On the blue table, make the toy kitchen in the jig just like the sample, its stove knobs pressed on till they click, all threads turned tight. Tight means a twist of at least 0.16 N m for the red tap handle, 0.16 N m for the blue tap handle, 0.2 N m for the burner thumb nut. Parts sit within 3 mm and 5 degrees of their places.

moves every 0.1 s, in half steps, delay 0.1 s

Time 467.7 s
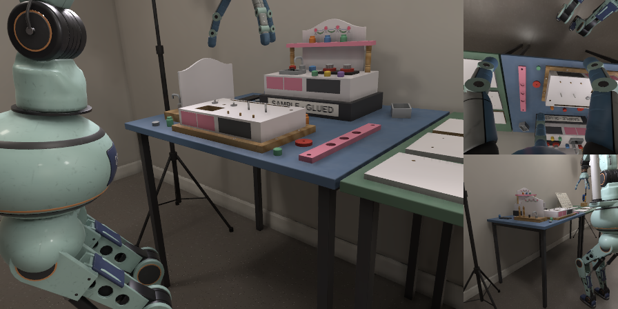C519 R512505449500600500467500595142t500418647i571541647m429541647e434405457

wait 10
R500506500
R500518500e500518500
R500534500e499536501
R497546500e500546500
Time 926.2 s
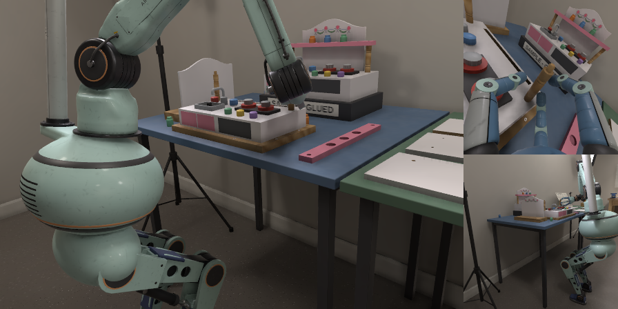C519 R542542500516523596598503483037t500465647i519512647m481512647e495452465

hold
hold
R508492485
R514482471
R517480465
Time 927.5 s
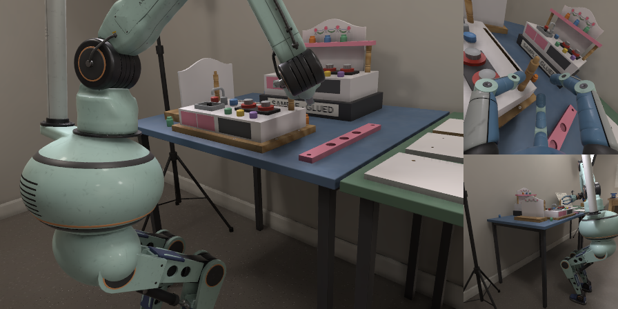C519 R547538492516527595598505482050t500462647i526515647m474516647e494452462

R526520484471506518500
R529522484467506520500
R529522484464508520500
R528522486464510520500
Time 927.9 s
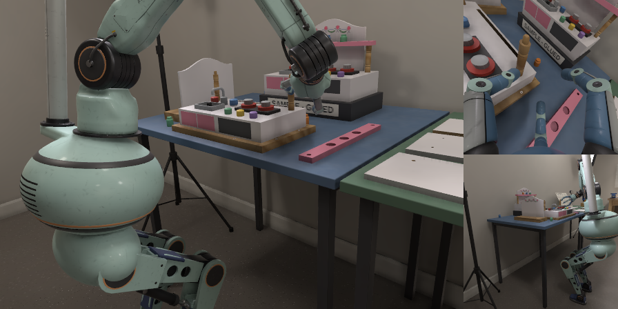C519 R552544488514548586596514476076t500454647i539523647m460523647e493450464

R525520486465510518500i501500500
R525518486464512520500
R526518487462512518500
R525518488464514517500
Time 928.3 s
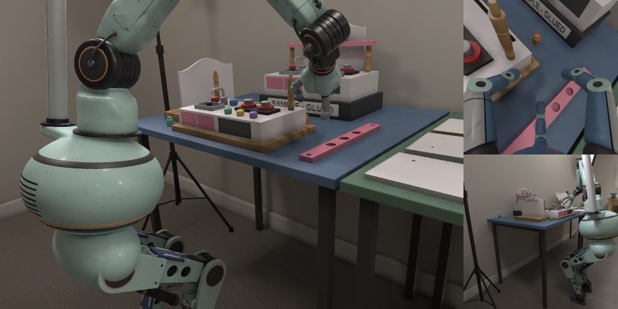C519 R558549484511571569591521464076t500453647i540523647m460523647e491447468

R523518490464514517500
R523520490462514515500
R525520488464514514500
R526522487463516512500
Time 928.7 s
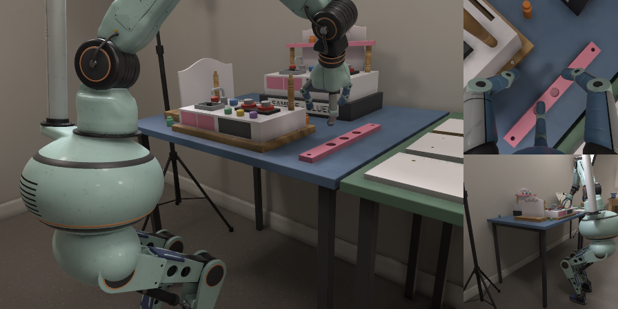C519 R563554481507588546584520450076t500453647i540523647m460523647e491447473

R528522486461518511500
R528524486463516510500
R529526484464516508500
R528524486469516507500
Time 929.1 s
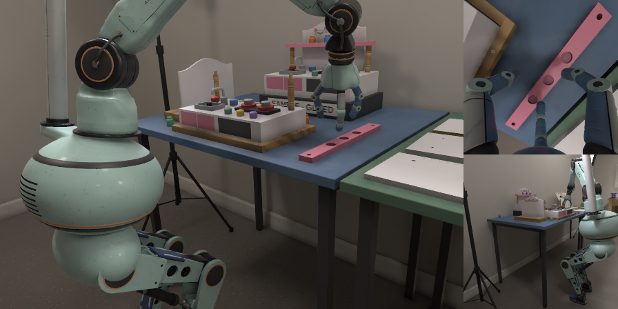C519 R569559477503598520576511436076t500453647i540523647m460523647e494450478

R525520488473514506500
R519520491479510503500
R512518495486506502500
R504514496493502501500
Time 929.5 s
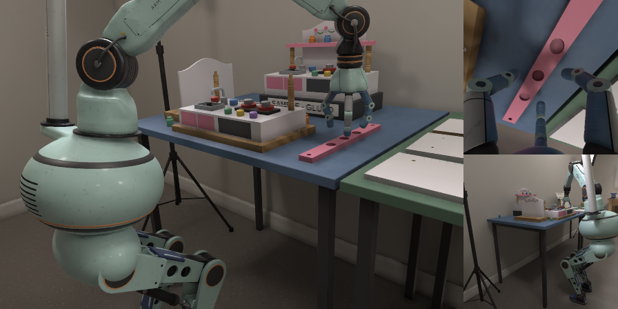C519 R574564474500600502570501428076t500453647i540523647m460523647e499456481

R500508500
R499506501
hold
R500502500
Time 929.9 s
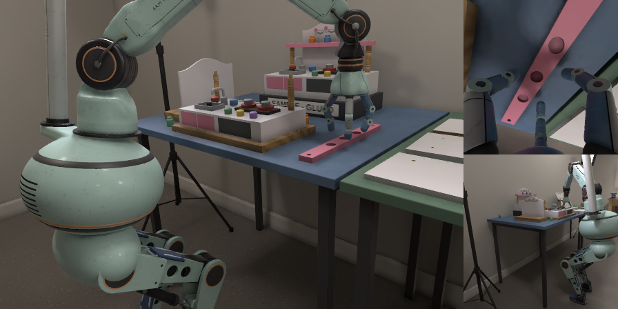C519 R574565474500600500569500428076t500453647i540523647m460523647e500457482

R500502500
hold
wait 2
R500502500
R500508500
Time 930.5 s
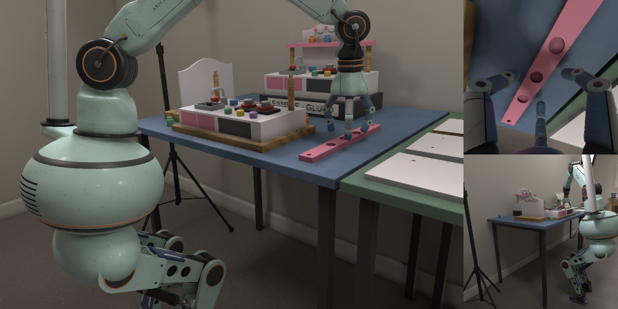C519 R574566474500600500569500428076t500453647i540523647m460523647e500457482

R500512500
R500512500
R499510501
R500510503
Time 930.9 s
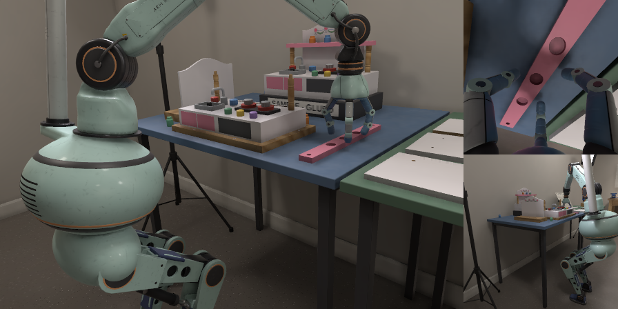C519 R574568474500600500569500428076t500453647i540523647m460523647e501458482

R501510501
R500512500
R500512500
R501508501
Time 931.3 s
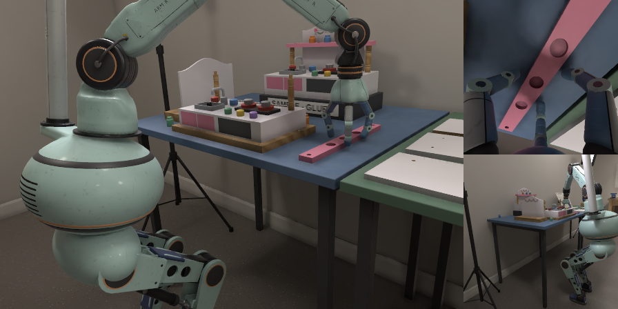C519 R574570474500600500569500428076t500453647i540523647m460523647e502459482

R501504501
R500504500
R499504499
R500504500
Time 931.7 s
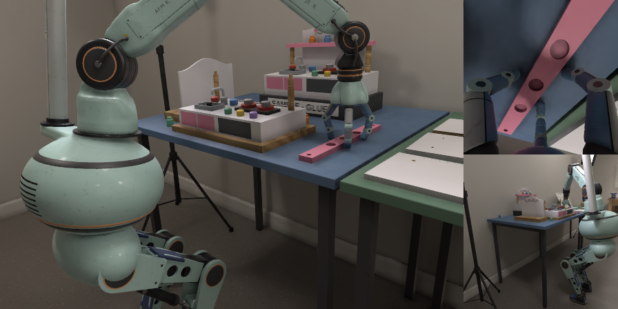C519 R574572474500600500569500428076t500453647i540523647m460523647e502460482

R500504500
R500500500
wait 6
R500498500
R500496500
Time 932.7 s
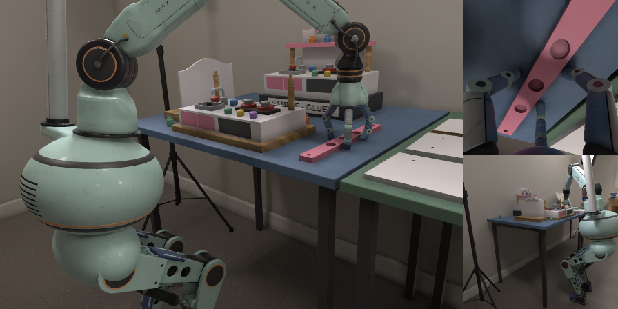C519 R574572474500600500569500428077t500453647i540523647m460523647e502460482

hold
hold
hold
Rt500510501i492496500m508496500
hold
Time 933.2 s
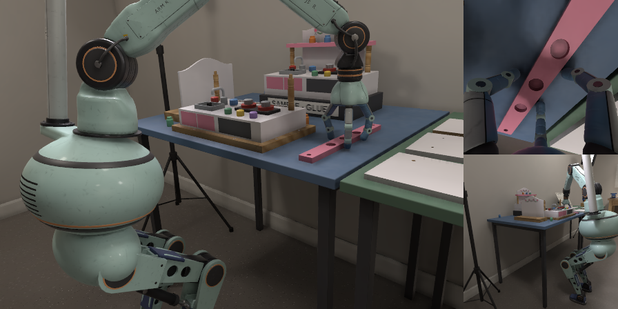C519 R574571474500600500569500428077t500453647i540523647m460523647e502460482

Rt500510500m506496500
Rt500511499
Rt500510499
Rt500511499
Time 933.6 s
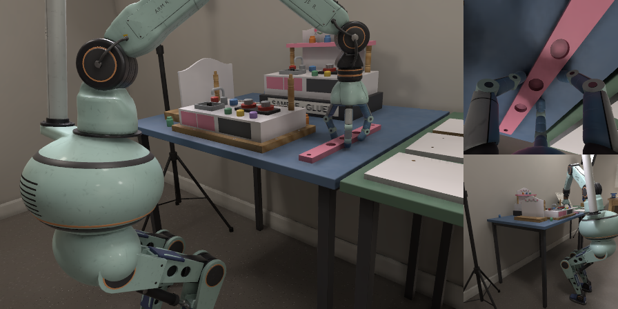C519 R574571474500600500569500428058t500466647i533519647m467519647e502460482

Rt500511498i500499499m501499499
Rt500512497i500497499m501498499
Rt500514496i500494499m502495499
Rt500514495i499491499m502492499
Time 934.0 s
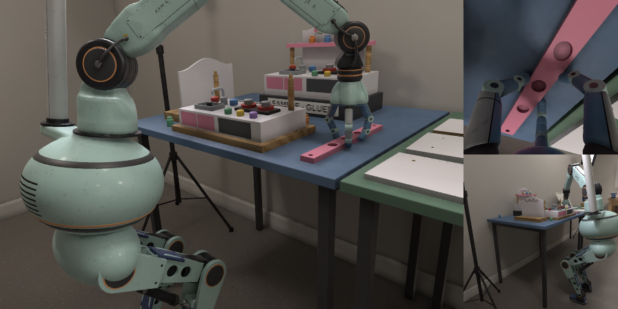C519 R574572474500600500569500428055t500472647i533522647m467522647e502460482

Rt500514494i498490498m502490498
Rt500514494i496489499m504489499
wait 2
R500496500
R496478504500496500500
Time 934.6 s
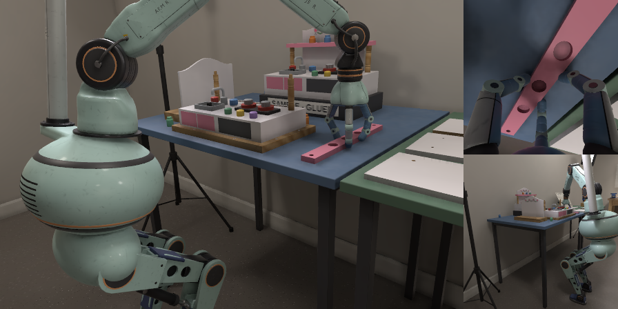C519 R574571474500600500569500428054t500473647i533521647m468521647e502460482

R492454512500490500500
R482428527500474500500
R471412543500456500500
R466400552500446500500
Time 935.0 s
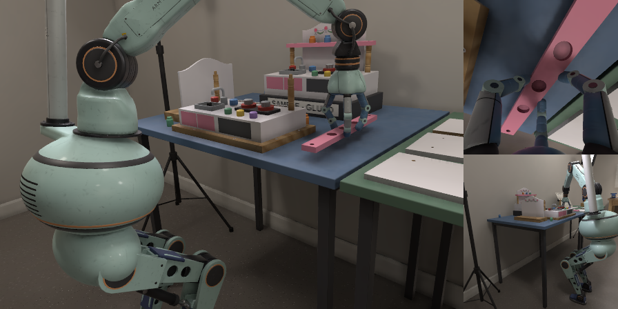C519 R572562477500600500576500435054t500472647i533521647m468521647e497455484

R463398555499444501500
R462396556499442501500
R460396558500442500500
R455404560501442501500
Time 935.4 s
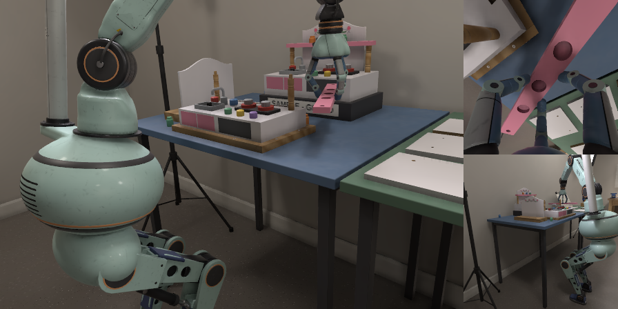C519 R565540489501600499596499472054t500472647i533521647m468521647e484442489

R445412564500440503500
R432426570499438501500
R420440576499438501500
R414460575500444503500
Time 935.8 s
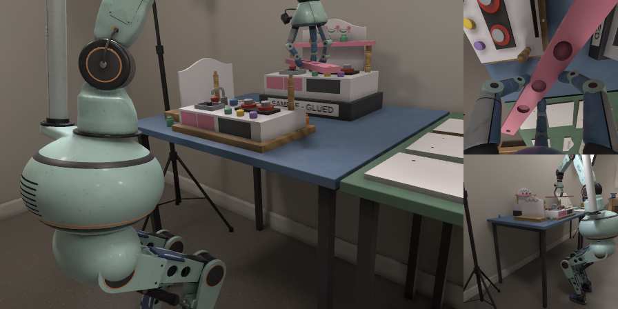C519 R553521503501600499599499517054t500472647i533521647m468521647e469433492

R409474578500448503500
R404492576501454501500
R406506572501464501500
R415512564500472503500
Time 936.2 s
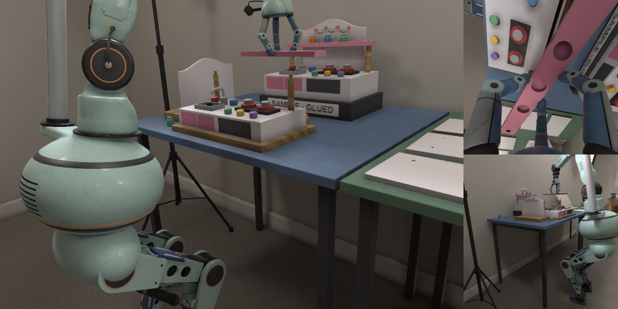C519 R533516520501600499585500553054t500472647i533521647m468521647e454427493

R431512552501478501500
R450516537501484501500
R469518523501490501500
R487518512
